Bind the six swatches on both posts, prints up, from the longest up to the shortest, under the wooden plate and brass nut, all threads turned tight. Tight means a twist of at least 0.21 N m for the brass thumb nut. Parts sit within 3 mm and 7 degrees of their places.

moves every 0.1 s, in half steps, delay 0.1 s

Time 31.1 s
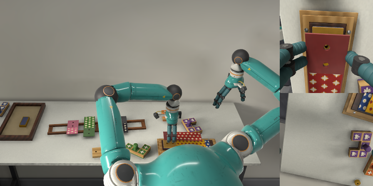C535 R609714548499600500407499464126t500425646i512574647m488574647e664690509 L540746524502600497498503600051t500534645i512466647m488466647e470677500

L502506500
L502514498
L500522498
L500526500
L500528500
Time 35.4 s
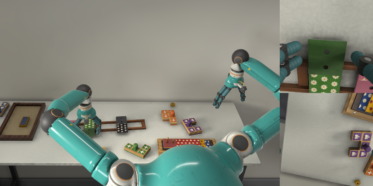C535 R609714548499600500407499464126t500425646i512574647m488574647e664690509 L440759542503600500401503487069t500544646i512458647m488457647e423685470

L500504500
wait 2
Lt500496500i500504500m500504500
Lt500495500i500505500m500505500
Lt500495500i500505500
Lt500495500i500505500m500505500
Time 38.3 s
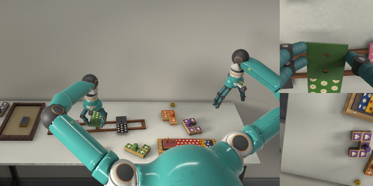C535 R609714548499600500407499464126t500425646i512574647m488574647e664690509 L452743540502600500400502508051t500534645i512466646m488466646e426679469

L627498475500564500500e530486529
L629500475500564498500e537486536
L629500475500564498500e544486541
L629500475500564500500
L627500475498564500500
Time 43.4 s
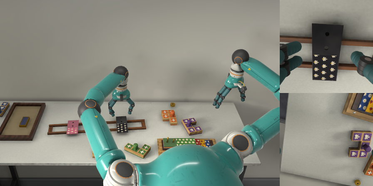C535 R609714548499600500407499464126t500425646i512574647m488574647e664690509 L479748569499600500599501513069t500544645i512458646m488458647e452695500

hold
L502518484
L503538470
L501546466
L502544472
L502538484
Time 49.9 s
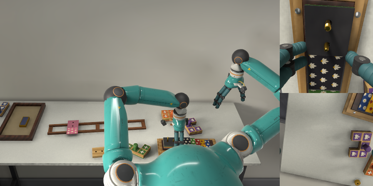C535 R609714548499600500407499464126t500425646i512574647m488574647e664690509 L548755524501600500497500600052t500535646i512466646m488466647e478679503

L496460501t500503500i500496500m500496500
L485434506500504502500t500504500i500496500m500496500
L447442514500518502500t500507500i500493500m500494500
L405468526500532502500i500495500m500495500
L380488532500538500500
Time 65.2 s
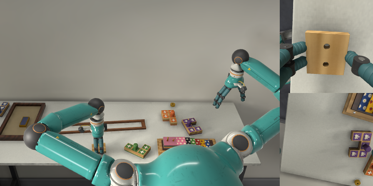C535 R609714548499600500407499464126t500425646i512574647m488574647e664690509 L457755512500600500484500599051t500534645i512466646m488466646e414687452

hold
hold
hold
L504464501
L516432502
L553436508500502500500
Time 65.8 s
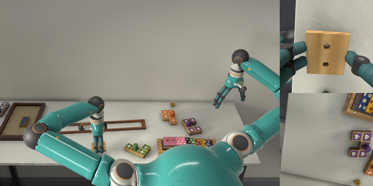C535 R609714548499600500407499464126t500425646i512574647m488574647e664690509 L457752512500600500484500599051t500534645i512466646m488466646e415685451

L591462512500504500500e536468558
L615482515500504500500e549466576
L623494517498504500500e558472586
L625500515500506500500e568476587
L627500515500506498500e576480584
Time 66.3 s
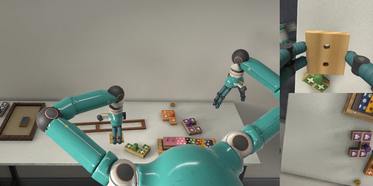C535 R609714548500600500407499464126t500425646i512574647m488574647e664690509 L481742516499600500487500599051t500534645i512466646m488466646e425678467

L627500517500506498500e585484582
L625500517500506498500e592486575
L623500515500506500500e597488567
L625500517e604494562
L627500517500504498500e607496553
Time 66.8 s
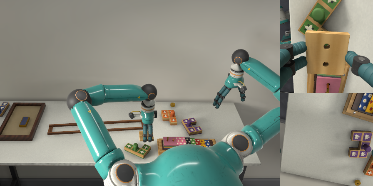C535 R609714548500600500407499464126t500425646i512574647m488574647e664690509 L515742520499600500493500600051t500534645i512466646m488466646e449673488

L621502514500506498500
L603508512500506500500
L581512510
L545510507502502498500
hold
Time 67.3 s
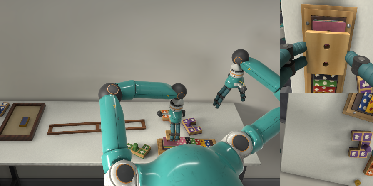C535 R609714548500600500407499464126t500425646i512574647m488574647e664690509 L545743524499600499497501600051t500534645i512466646m488466646e476674500

hold
hold
L484502500
L472502500
L472502500
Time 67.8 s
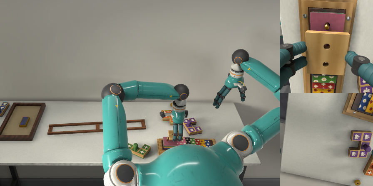C535 R609714548499600500407499464126t500425646i512574647m488574647e664690509 L545744525499600500497500600051t500534645i512466646m488466646e476674500

L482502499
L492504501
L498504500
L500510500
L500516500
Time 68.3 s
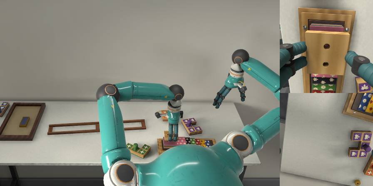C535 R609714548499600500407499464126t500425646i512574647m488574647e664690509 L541745524499600500497500600051t500534645i512466646m488466646e472675499

L500518500
L500518500
L500520500
L500522500
L498518500
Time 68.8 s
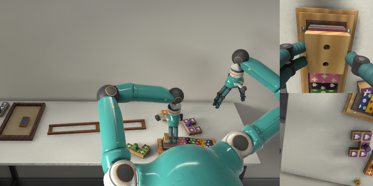C535 R609714548499600500407499464126t500425646i512574647m488574647e664690509 L541749524499600500497500600051t500534645i512466646m488466646e472677500

hold
hold
hold
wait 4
R477508519500504500500t500506500i500494500m500494500 Lt500490498i500508499m500508499
R454518539500508500500t500512500i500488500m500488500 L500498500t500498500i500501500m500501500
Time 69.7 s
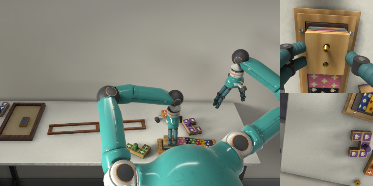C535 R609714548499600500407499464126t500425646i512574647m488574647e664690509 L541751524499600500497500600051t500534645i512466647m488466646e472678501

R442524550500508500500t500511500i500489500m500489500 L500496502t500501500i500499500m500499500
R442524550500508500500t500509499i500490499m500490499 L500490500t500502500i500498500m500498500
R442522550500510500500t500507500i500489500m500489500 L496464499t500503500i500497500m500497500
R442522548502510500500t500506500i500489500m500489500 L486440498500498500500t500506500i500494500m500494500
R442522548502510500500t500506500i500488500m500488500 L455444489500494500500t500507500i500494500m500494500e456468471
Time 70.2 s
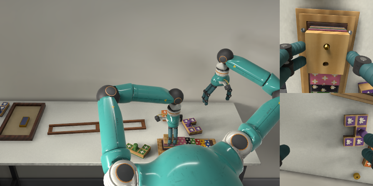C535 R595720560500600499404500471101t500440646i512557647m488557647e654685521 L540748524499600500497500600056t500537645i512464647m488464646e471676500

R442522550500510500500t500507500i500489500m500489500 L426460479500492500500i500495500e429472461
R442522550500508500500t500507500i500489500m500489500 L407474474498490500500e414484457
R442522550502508500500t500508500i500495500m500495500 L401482475498488500500e410492452
R442522548502510502500t500508500i500496500m500496500 L401484475500488500500m500499500e413496446
R442524548502510500500t500509500 L403484473500488500500e418498441
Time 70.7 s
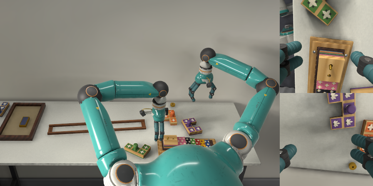C535 R579726573500600499402500480075t500450646i512542647m488542647e640683532 L521737519500600500489500599068t500543645i512458647m488458646e453670489

R442522550502510500500t500501500i500496500m500496500 L401484473500488502500e421500435
R442522550500510500500t500510499i500488499m500488499 L401486473500488502500e425506432
R442522548500508500500t500502500i500498500m500498500 L401486475500488502500e428510426
R442522548502508500500t500514498i500493499m500493499 L401484475498488502500e435512423
R446526548502508500500t500499500i500506500m500506500 L401484473498488500500e441516420
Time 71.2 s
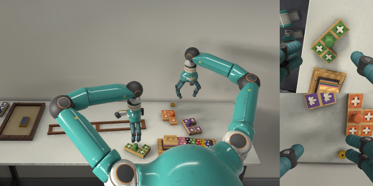C535 R563732586500600499401500489057t500460645i512534646m488534646e622684542 L494733512500600501478499598069t500543645i512458647m488458646e431671471

R450530549502508500500i500505500m500505500 L401484473500488500500e446520419
R461538547502506500500 L401484475500488502500e453520420
R473546542502504500500 L403484475500488502500
R486552536 L414486477500490502500
R495548530 L430490481500492502500
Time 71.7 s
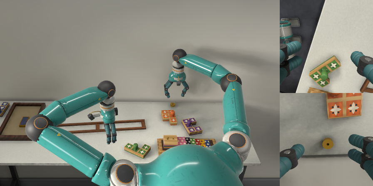C535 R551741599500600500400500495062t500460645i512539646m488539646e605689547 L467729504500600500467500594069t500543645i512458647m488458646e417677449

R499530518 L459494490
L486498498500498500500
L500500500
hold
R502504502t500504500i500496500m500496500
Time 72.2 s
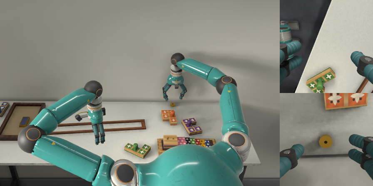C535 R550748603500600500400500495062t500460645i512539646m488539646e602693549 L457727501500600500463500593069t500543645i512458647m488458646e414680441

R504526515500502500500t500511500i500489500m500489500
R506548525t500508499i500494500m500494500
R505552519498500500500t500502500i500498500m500498500
R503542509t500502500i500498500m500498500
R500536502t500514497i500489498m500489498
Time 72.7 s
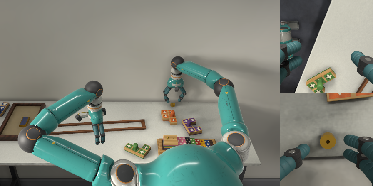C535 R551756607500600499400500496048t500468645i512532647m488532647e600697550 L458728501500600500463500593069t500543645i512458647m488458646e414680441

R500532500t500503500i500497500m500497500
R500520500t500507499i500494499m500494499
Rt500496502i500502501m500502501
R500500500t500497501
hold
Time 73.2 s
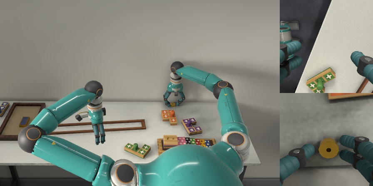C535 R551763607500600499400500496034t500475645i512526646m488526646e600700550 L458727501500600500463500593069t500543645i512458647m488458646e414680441

Rt500504500i500496500m500496500
Ri500495500m500495500
R498500500t500505500i500495500m500495500
Rt500505500i500495500m500495500
Rt500505500i500495500m500495500
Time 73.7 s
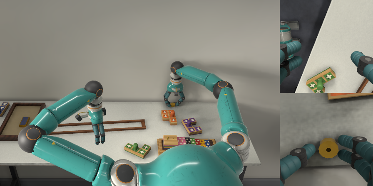C535 R551763607500600499400500496030t500476645i512524647m488524647e600700550 L458727501500600500463500593069t500543645i512458647m488458646e414680441

Rt500505500i500495500m500495500
Rt500505500i500495500m500495500
Rt500499500i500495500m500500499
Rt500503499i500498499m500497499
Rt500510497i500494498m500493498
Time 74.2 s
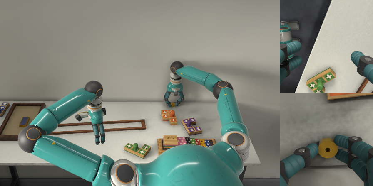C535 R551763607500600500400500496021t500480646i512518647m488519647e600700550 L458727501500600500463500593069t500543645i512458647m488458646e414680441

Rt500516494i500491496m500489497
Rt500512495i500492497m500491497
R500496500i500491497m500490497
R500476500t500511496
R500452500
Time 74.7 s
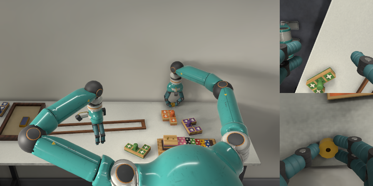C535 R551763607500600499400500496019t500482645i512518646m488519646e600700550 L458727501500600500463500593069t500543645i512458647m488458646e414680441

R500424498500496500500
R499410494500486500500t500512496
R495426481500456500500t500514495i500490497m500489497
R493456467500428500500t500515494i500488496m500488496
R494480461500412500500t500516493m500487495
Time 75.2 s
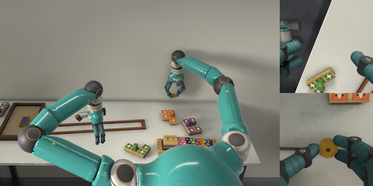C535 R551744605499600500402499481019t500482645i512517646m488518647e599692549 L458727501500600500463500593069t500543645i512458647m488458646e414680441

R494492459500408500500
R494500459500408498500e525492496
R492502460500408498500e521492495
R492500460500408500500
R492500458498410500500
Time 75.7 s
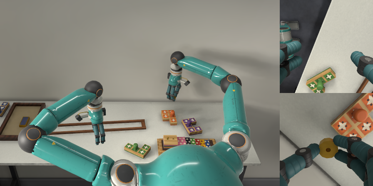C535 R549742594500600500450500414018t500483645i512517646m488518646e607690547 L458728501500600500463500593069t500543645i512458647m488458646e414680441

R492500458498408500500
R492500460500408500500
R494500461500408500500
R494500459498408500500
R492500458498408500500e510498498
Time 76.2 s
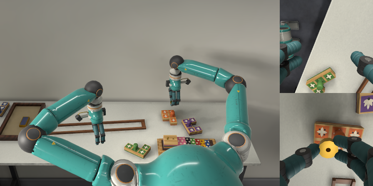C535 R547742583500600500533500406018t500483645i512517646m488518646e612691547 L458727501500600500463500593069t500543645i512458647m488458646e414680441

R492500458500408500500e513496496
R492500458500408500500
R492500460500408500500
R492500460500410500500 L500498500
R494500459500410498500
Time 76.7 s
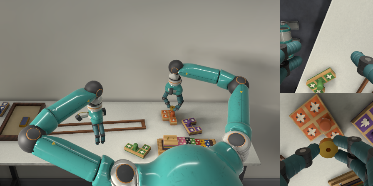C535 R545742572500600500593500464018t500483645i512517646m488518646e615691546 L458728501500600500463500593069t500543645i512458647m488458646e414680441

R494500459498408498500
R492500458498408500500e506502499
R490500458500408500500e504498499
R492498458500408500500e500500500
R492500460500408500500e502504500
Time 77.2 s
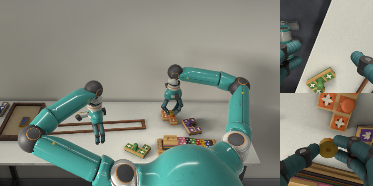C535 R543742561500600501588499547018t500483645i512517646m488518646e616692546 L458727501500600500463500593069t500543645i512458647m488458646e414680441

R494500461498408500500e498506502
R494500461498408500500e498504502
R492500458500408500500
R492500458500408500500
R492500458500408500500
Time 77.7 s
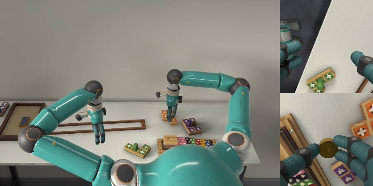C535 R542742549500600500522500598018t500483645i512517646m488518646e616693546 L458727501500600500463500593069t500543645i512458647m488458646e414680441

R492500460500408500500
R492500460500408500500e488500502
R492500458500408500500
R494500459500408500500
R494500459498408498500
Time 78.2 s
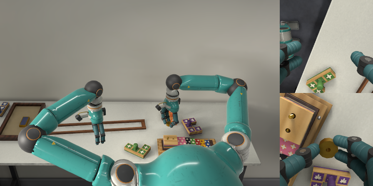C535 R539742538499600501440499580018t500483645i512517646m488518646e613695547 L458727501500600500463500593069t500543645i512458647m488458646e414680441

R492500460500410498500
R492504462500418500500e483504504
R494508471500430500500
R498506484500458500500
R499502494
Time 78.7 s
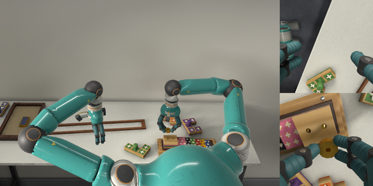C535 R538743528499600500401499514018t500483645i512517646m488518646e609697549 L458727501500600500463500593069t500543645i512458647m488458646e414680441

R500500500
hold
R500500500500498500500
R501504492500486500500
R503506482500472500500
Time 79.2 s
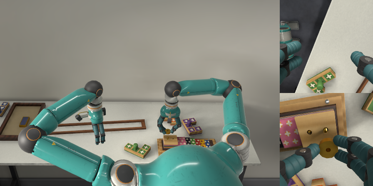C535 R538743527499600500400499506018t500483645i512517646m488518646e609698549 L458727501500600500463500593069t500543645i512458647m488458646e414680441

R501508480500468500500t500515494i500487495
R501508482500472500500
R502510490500484500500
R501514496500494500500
R500516500
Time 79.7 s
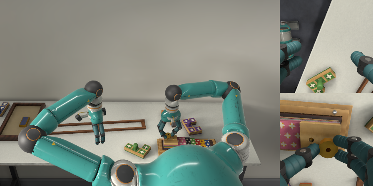C535 R538746523499600500401499484018t500483645i512517646m488518646e608700549 L458727501500600500463500593069t500543645i512458647m488458646e414680441

R500518500
hold
hold
Ri500490497m500489497
hold
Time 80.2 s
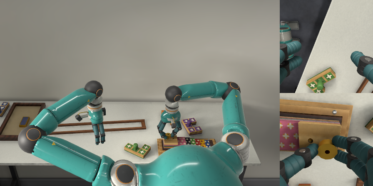C535 R538747523499600500401499484018t500482645i512516645m488517645e608701550 L458727501500600500463500593069t500543645i512458647m488458646e414680441

hold
R502506500
R500488502t500513495i500490497m500489497
R499482504t500515494i500488496m500488496
R499482506t500516494
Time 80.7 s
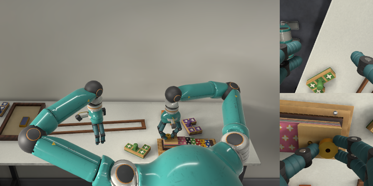C535 R538747523499600500401499484018t500482645i512517646m488518646e608701550 L458727501500600500463500593069t500543645i512458647m488458646e414680441

R498488512
R496494516m500488496
R498498512
R499500504
hold
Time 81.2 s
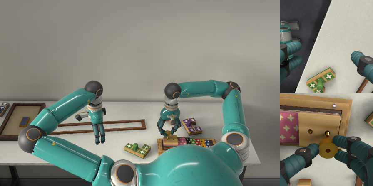C535 R538745526499600500401499484018t500482645i512517646m488518646e608700550 L458727501500600500463500593069t500543645i512458647m488458646e414680441

hold
R501500492502502500500
R502502484506506503500e502490498
R503500480507508505500e504490499
R502500484507508505500e504492499
R502502490e502498500
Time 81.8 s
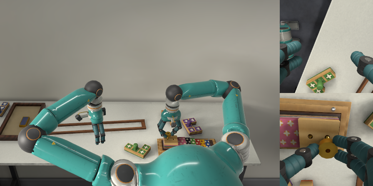C535 R538745523497600503401498487018t500482645i512517646m488518646e608699549 L458727501500600500463500593069t500543645i512458647m488458646e414679441

Re502500500
hold
R500500500
hold
hold
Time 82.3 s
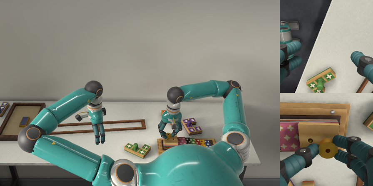C535 R538745522496600505401497489018t500482645i512517646m488518646e608698549 L458727501500600500463500593069t500543645i512458647m488458646e414679441

R500504500
R500506500
R500508500
R498508500
R500510500
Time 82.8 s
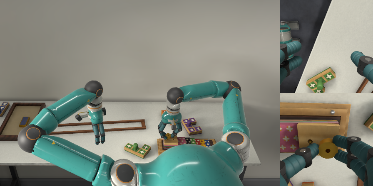C535 R538746522496600505401497489018t500482645i512517646m488518646e608699549 L458727501500600500463500593069t500543645i512458647m488458646e414679441

R500510500
R500506500
hold
hold
R500502500500516500500
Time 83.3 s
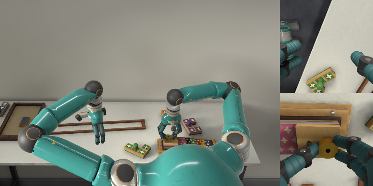C535 R538748522496600505401497489018t500482645i512517646m488518646e608700549 L458727501500600500463500593069t500543645i512458647m488458646e414679441

R498502498500536502500
R498502498500566502500e492486499 Le500500498
R496502497500592500500
R496502499498606500500
R496502499500610502500e488484498
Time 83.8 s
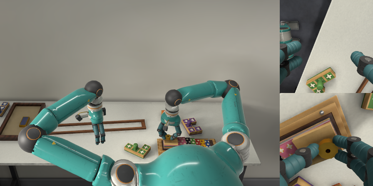C535 R538748522500600507410497543018t500482645i512517646m488518646e606698549 L458727501500600500463500593069t500543645i512458647m488458646e415679441

R496502501500610502500
R496502501500608500500e488480496
R496502501500608500500
R495502503500610502500
R497502504500610502500
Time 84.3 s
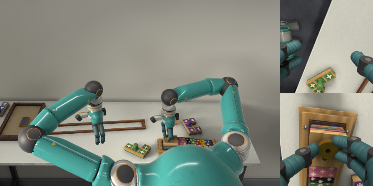C535 R537748522505600504489497599018t500482645i512517646m488518646e603694549 L458727501500600500463500593069t500543645i512458647m488458646e415680441

R497502504500608500500e501484496
R497502506500608500500
R499502506500610502500
R501502504500610502500e513486494
R501502504500610500500
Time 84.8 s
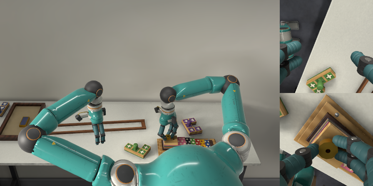C535 R537748523506600498579497561018t500482645i512517646m488518646e604691548 L458727501500600500463500593069t500543645i512458647m488458646e415679441

R503502505500608500500
R503502505500608500500e517484493
R503502505500610500500
R504502503500610500500
R506502503500608500500e520484491
